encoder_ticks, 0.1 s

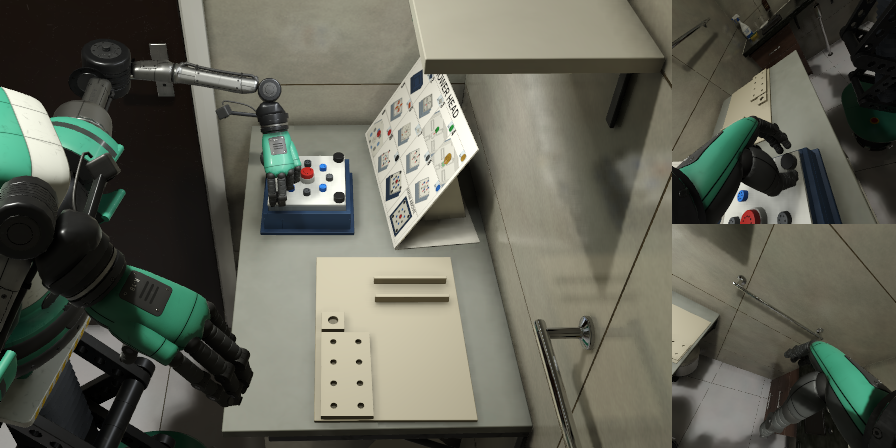R joints 131 50 -63 84 -94 115 -147, 438 -271 547, 0 0 -100, 100 0 0, 96, tips 15 -12 123, 21 106 124, 4 106 125, -13 107 122, -28 104 102. L joints 86 109 -91 100 129 -73 -84, 311 490 95, -2 0 -100, -43 90 1, 33, tips 16 -23 125, 24 -71 125, 6 -71 126, -10 -41 62, -21 -39 56. Torso joints 264. Base. Camera 665 -671 1154, -13 71 -69, 98 19 1
3533,2613,1332,3007,976,3355,379,96,15,-12,123,21,106,124,4,106,125,-13,107,122,-28,104,102,3027,3291,1007,3181,3510,1221,1097,33,16,-23,125,24,-71,125,6,-71,126,-10,-41,62,-21,-39,56,264,0,0,2048

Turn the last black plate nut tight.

3534,2612,1331,3006,976,3355,379,96,15,-12,123,21,106,124,4,106,125,-13,107,122,-28,104,102,2991,3389,1015,3297,3466,1416,1340,33,15,-23,125,24,-70,125,7,-71,126,-10,-39,64,-21,-39,57,264,0,0,2048
